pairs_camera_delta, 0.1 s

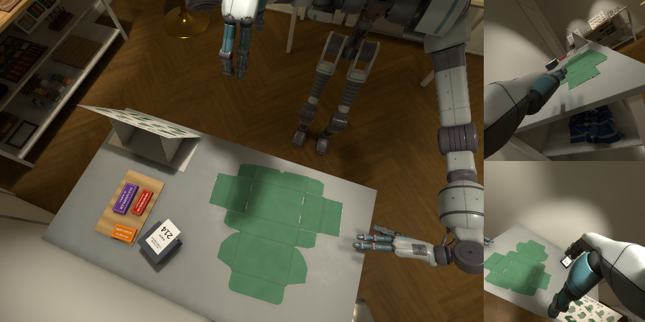R 15 -257 551, 8 37 92, -36 87 -32, 119, tips 21 -14 152, 30 130 154, 6 130 155. L 529 324 931, -28 32 90, 95 21 22, 33, tips 73 -128 92, 37 -174 124, 6 -190 126. Base. Camera 1893, -5 -38 -93

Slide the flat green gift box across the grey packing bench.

R: position x=+11 y=+15 z=+5 rotation rx=-0.2 ry=+3.5 rz=-1.4 | L: position x=+0 y=+0 z=+0 grip=-1 thumb thumb_x=-1 thumb_y=+0 thumb_z=+1 index index_x=+0 index_y=-3 index_z=-4 middle middle_x=+0 middle_y=+1 middle_z=+0 | base forward=+0 left=+0 turn_left=+0.0
